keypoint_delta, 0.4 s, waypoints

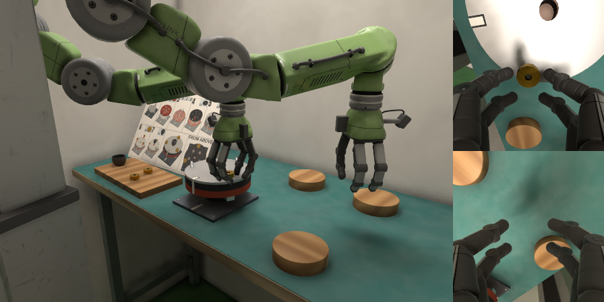R 268 266 628, 0 100 0, 3 0 -100, 49, tips 18 -33 147, 18 33 146, -18 33 147, -18 -32 147. L 11 297 739, -1 100 0, 79 0 61, 38, tips 18 26 146, 18 -27 147, -18 -22 145, -18 22 145. Base. Camera 406, -1 30 95, 100 2 0

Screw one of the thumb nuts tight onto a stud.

R500500500501501505501501496i500500500m500500500r500500500 L505500515452500517549500481t500500500i500501500m500497501r500504501 B500500500
